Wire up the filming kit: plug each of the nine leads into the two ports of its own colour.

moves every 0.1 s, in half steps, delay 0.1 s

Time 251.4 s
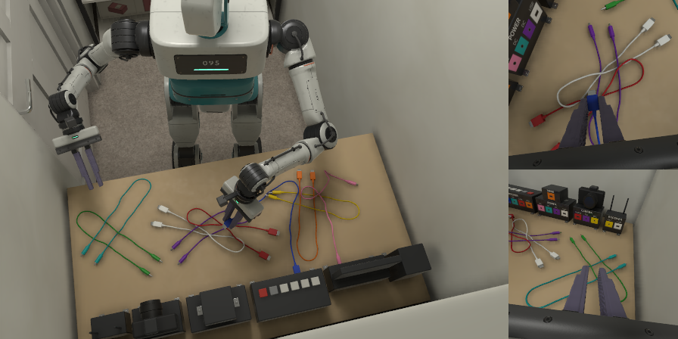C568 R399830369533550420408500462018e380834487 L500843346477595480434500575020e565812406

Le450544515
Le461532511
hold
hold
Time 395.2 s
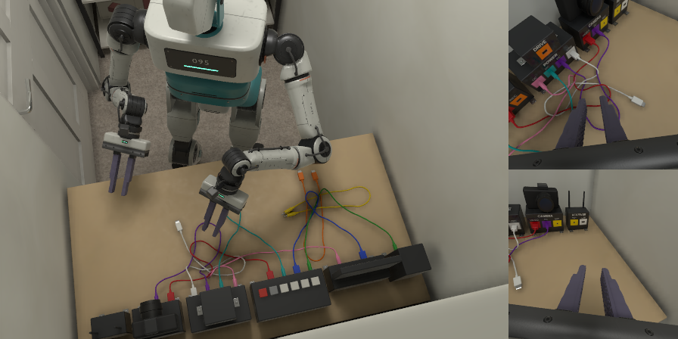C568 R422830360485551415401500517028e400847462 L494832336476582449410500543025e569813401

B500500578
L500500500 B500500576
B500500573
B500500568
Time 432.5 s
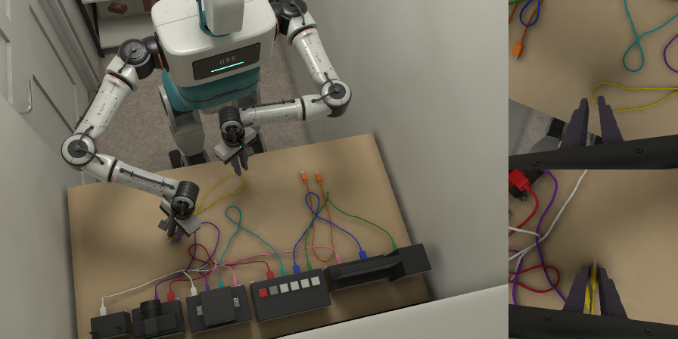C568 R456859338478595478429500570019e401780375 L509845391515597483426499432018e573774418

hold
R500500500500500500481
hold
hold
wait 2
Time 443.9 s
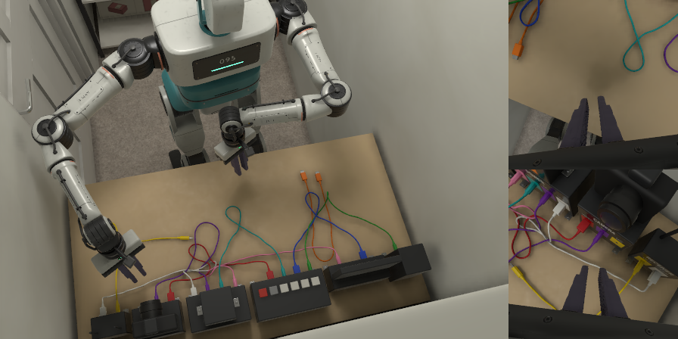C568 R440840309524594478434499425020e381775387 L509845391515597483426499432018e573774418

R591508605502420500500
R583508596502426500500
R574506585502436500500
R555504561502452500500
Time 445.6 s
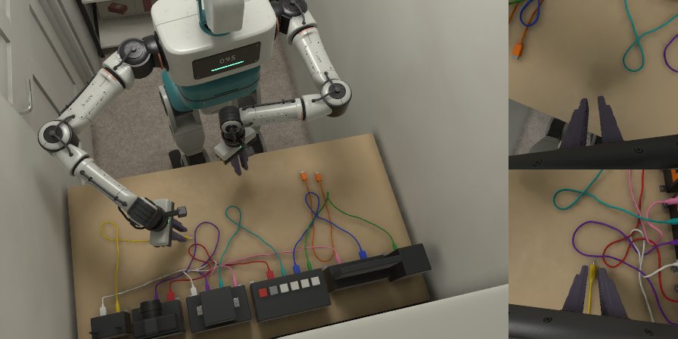C568 R464853337531595500499501400020e386780384 L509845391515597483426499432018e573773418

R500530500
R500514500
hold
hold
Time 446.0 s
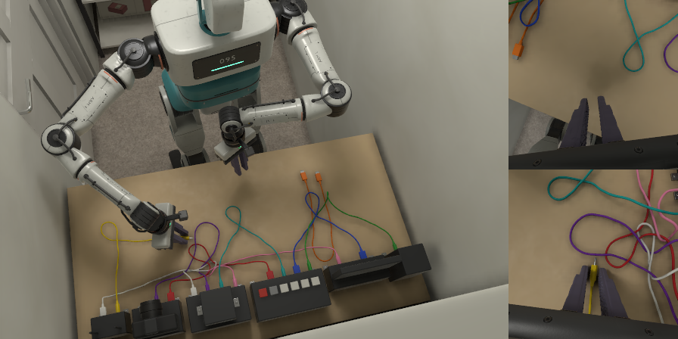C568 R464859337531595500499500400020e386782384 L509845391515597483426499432018e573773418

R500498500500500500480
hold
hold
hold
hold
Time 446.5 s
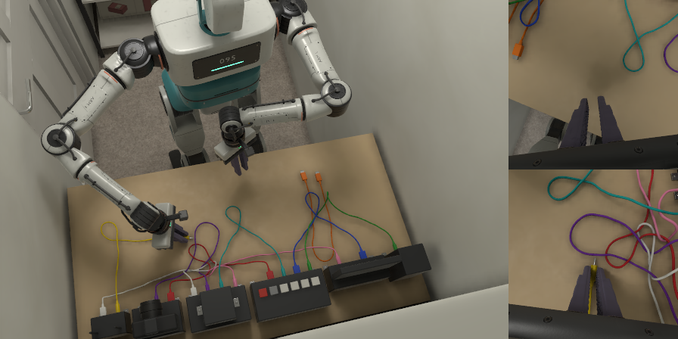C568 R464859337531595500499500400010e386782384 L509845391515597483426499432018e573773418

hold
R498492500
R494478499
R490452499
R486434498500502500500e485470508
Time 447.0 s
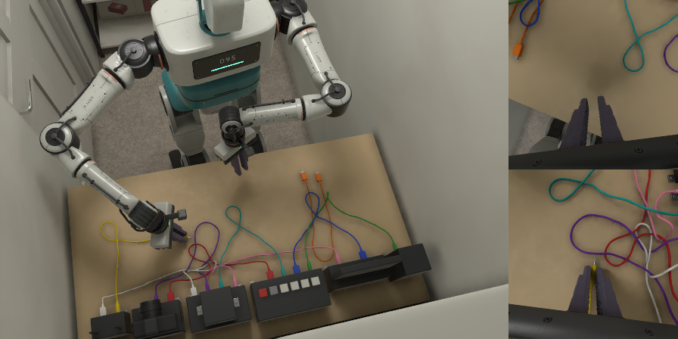C568 R463854337531595500499500400010e385780385 L509845391515597483426499432018e573773418

R480438487500514500500
R472456471502528500500
R463478452502548500500
R455492435500564500500
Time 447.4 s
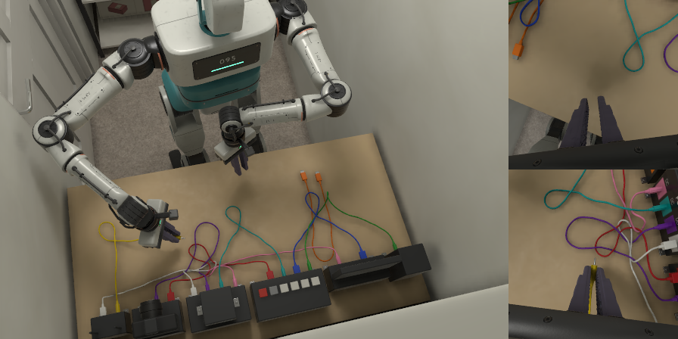C568 R457844331530595494478501403010e382776387 L509845391515597483426499432018e573774418

R450500428498572500500
R448502426498574500500
R446500425500576500500
R446500427500576500500
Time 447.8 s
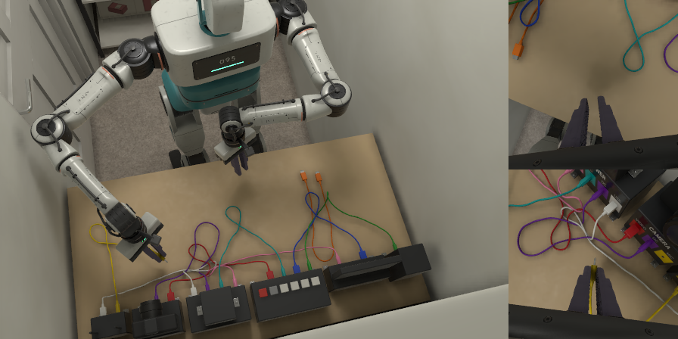C568 R446844315523595479429501429010e382776386 L509845391515597482426499432018e573774418

R448502430498572502500e520492483
R451506434498566502500
R464520440498552500500
R479538448500534500500
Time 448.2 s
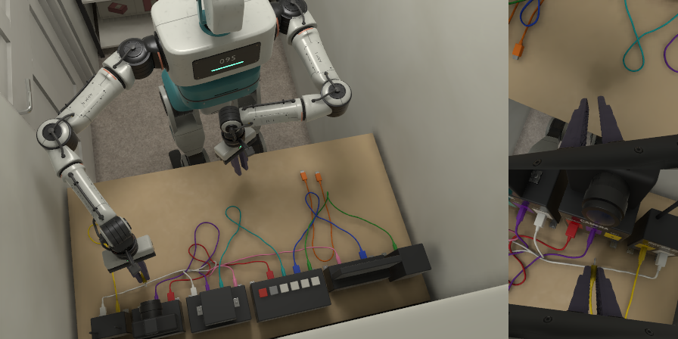C568 R436846300510595471404501471010e388776382 L509845391515597482426499432018e573774418

R492534459500518500500
R502518469
R504506483
hold
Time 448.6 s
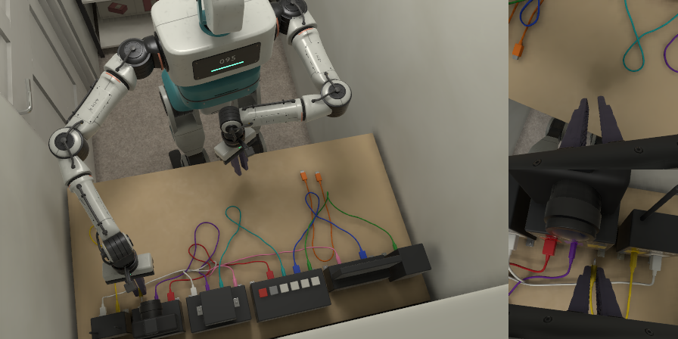C568 R435851293507595470402501479010e394778379 L509845391515597483426499432018e573774418

hold
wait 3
R500500498
R501500494
R503500492
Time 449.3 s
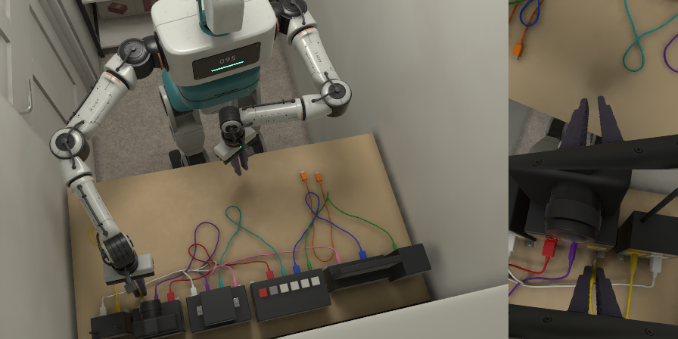C568 R435851293507595470402501478010e394778378 L509845391515597483426499432018e573774418

R504498487498500502500
R502498486
R504500485
R504500485
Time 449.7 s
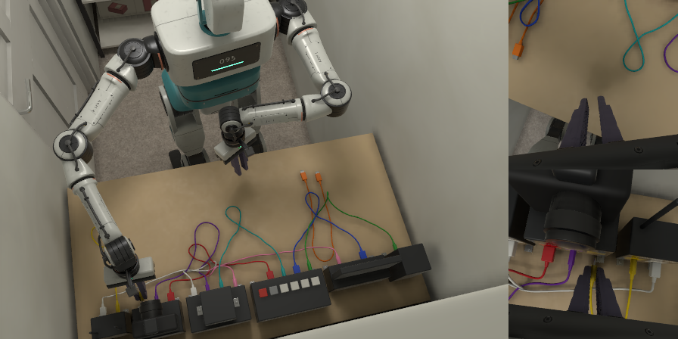C568 R436851290506595469402499478010e398779377 L509845391515597483426499432018e573774418

R502500486
R502500486
R504498485
R504498483
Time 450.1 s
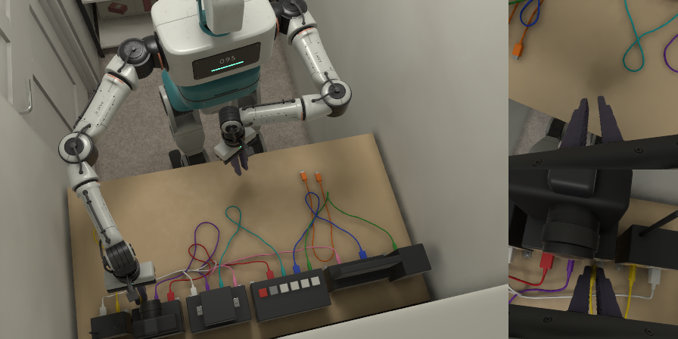C568 R436851287506595470402500478010e401779375 L509845391515597482426499432018e573774418

R504498481
R505498477
R505498475
R505498477
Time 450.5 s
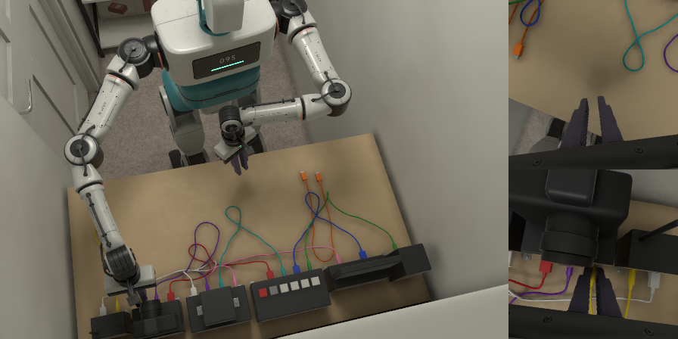C568 R437851285506596471402500478010e405779374 L509844391515597482426499432018e573774418

R505498477
hold
hold
R502498486
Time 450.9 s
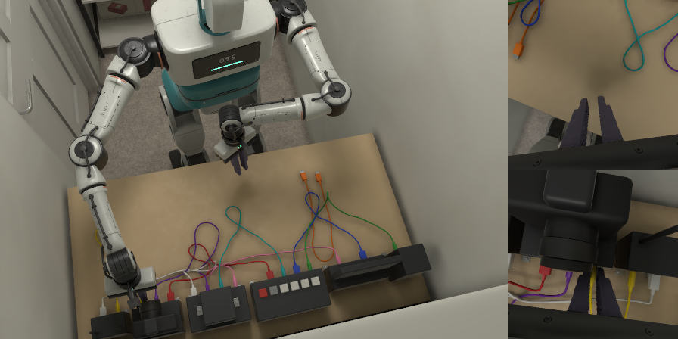C568 R437851285505596473402499478010e407779373 L509844391515597482426499432018e573774418

R501498492
R500500498
R500500502
R501500504
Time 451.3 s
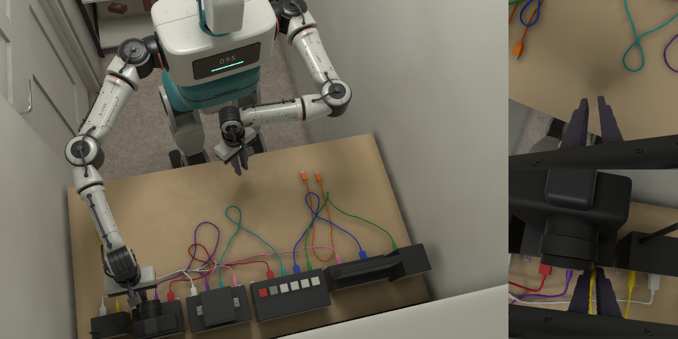C568 R437851285506595470402499479010e403779374 L509845391515597483426499432018e573774418

hold
hold
R501500504502500500510
R501500504502500500509
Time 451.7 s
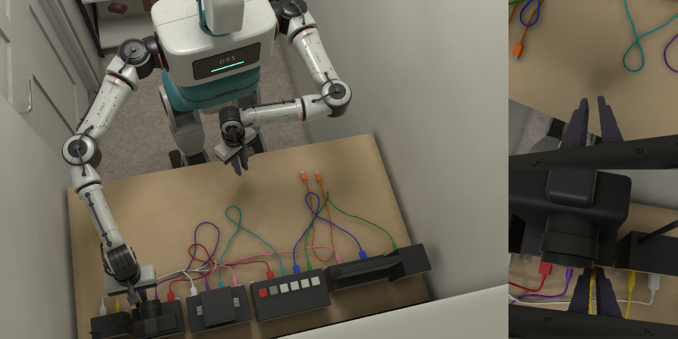C568 R437851285506595469402499479010e402779375 L509845391515597483426499432018e573774418

hold
hold
R498498502
R498490502
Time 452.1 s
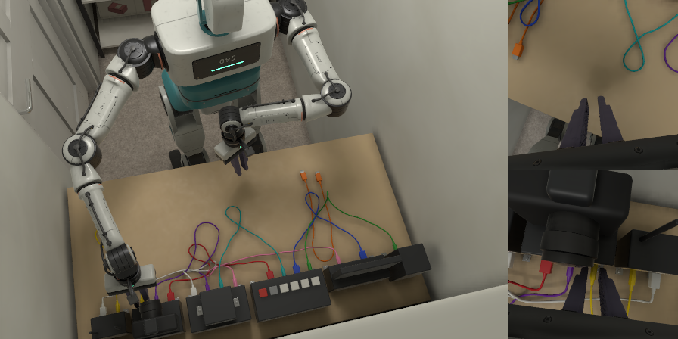C568 R437851286506595470402500479019e402779375 L509845391515597483426499432018e573774418

R499476504e491484505
R502454512500498500500e483472506
R507442523500492500500
R529454536500474500500
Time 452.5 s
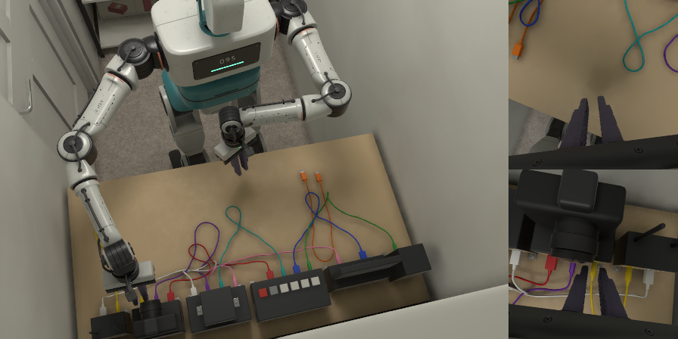C568 R438842289507595469403500476019e398775376 L509845391515597483426499432018e573774418

R550474546500456500500
R570492559502440500500
R586500569502428500500
R591504575502424500500
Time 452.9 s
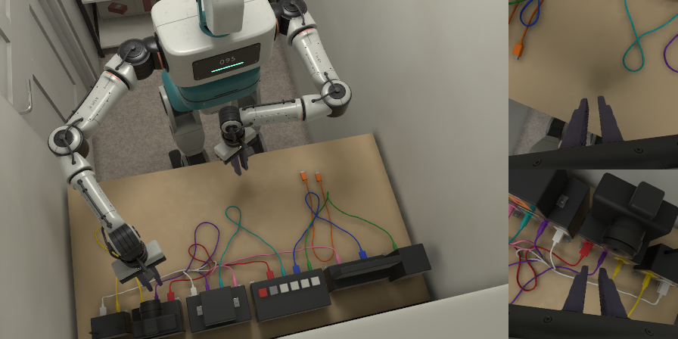C568 R452839301519595475422499437019e394775378 L509845391515597483426499432018e573774418

R593504576502422498500e506500497
R593504576502422498500
R591504575500424500503
R587504577500424500500
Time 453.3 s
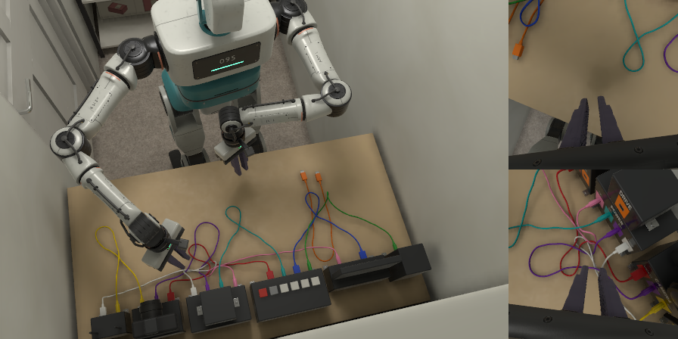C568 R472839318530595490470500405019e397775377 L509845391515597483426499432018e573774418

R587500577502422498500
R587502577502422500500
R585504575500422500504e562502478
R583504576500424500500e570502479
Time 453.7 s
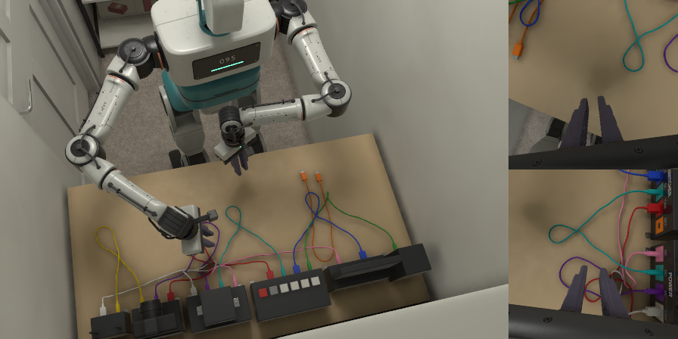C568 R491840335530595509528500404023e409777372 L509845391515597483426499432018e573774418

R583502576500424500500e576502482
R583502576500422498500e583500485
R580502574500422498500
R580502574500424500500
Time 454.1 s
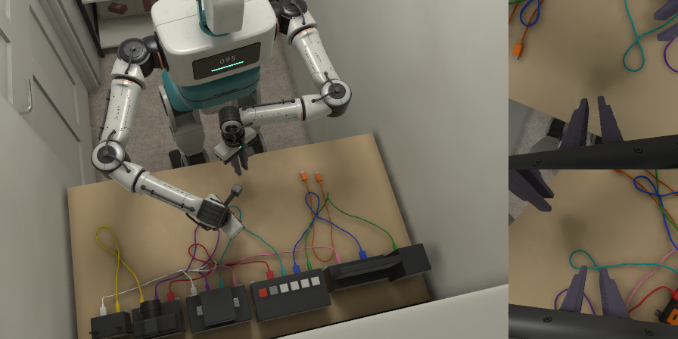C568 R509840352520595524577500436023e427777369 L509845391515597483426499432018e573773418

R578502572500426500500
R571502563500432500500
R557502553500444498500
R537502533498464498500
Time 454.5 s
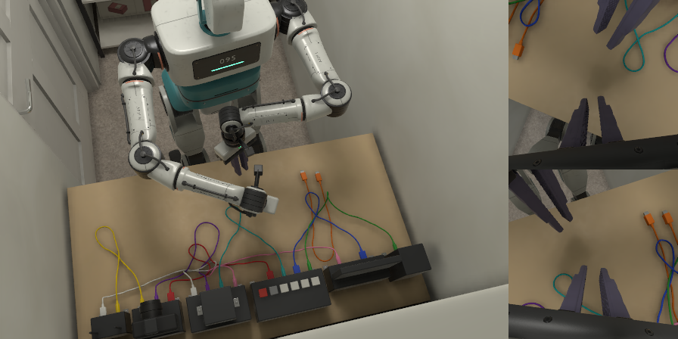C568 R524841367506595532598500482023e449778371 L509845391515597483426499432018e573773418

R518500516498482500500
R507500505500492500500
R502500502
hold
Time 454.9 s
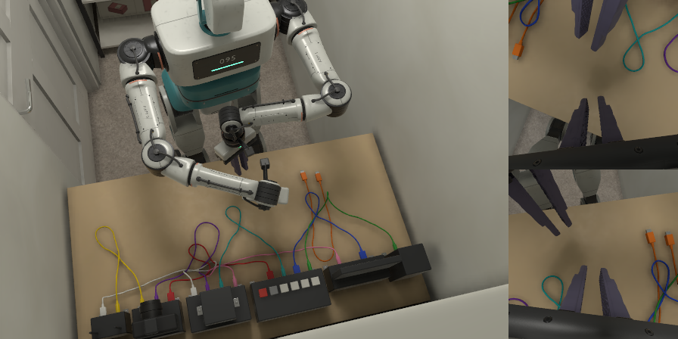C568 R526841369503595531600500491023e453778372 L509845391515597483426499432018e573773418

hold
B500500504
B500500516
B500500533
R504500501 B500500549
